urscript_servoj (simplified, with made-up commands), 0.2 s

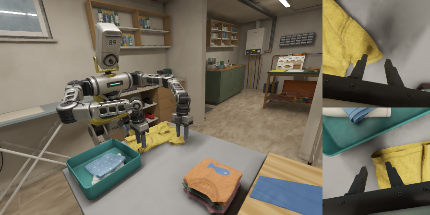R joints 78 27 -83 87 79 -91 -23, 484 -106 57, 0 0 -100, -99 14 0, 43. L joints 88 15 -102 53 100 -72 -53, 590 96 45, 5 -14 -99, 100 1 5, 41. Torso joints 336. Base. Camera 1044 -481 460, -69 66 -31, 71 70 -7
right: servoj([1.3633, 0.4783, -1.4506, 1.5177, 1.3827, -1.5848, -0.3998])
right: rq_move(155)
left: servoj([1.5325, 0.2629, -1.7717, 0.9222, 1.7524, -1.2567, -0.9269])
left: rq_move(160)
set_torso([0.336])
set_base([0.000, 0.000, 0.0000])

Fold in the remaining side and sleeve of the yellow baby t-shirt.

right: servoj([1.3404, 0.4823, -1.4604, 1.5178, 1.3644, -1.5625, -0.4060])
right: rq_move(162)
left: servoj([1.4848, 0.2551, -1.7286, 0.8381, 1.8045, -1.2519, -0.9272])
left: rq_move(163)
set_base([0.000, 0.000, 0.0002])
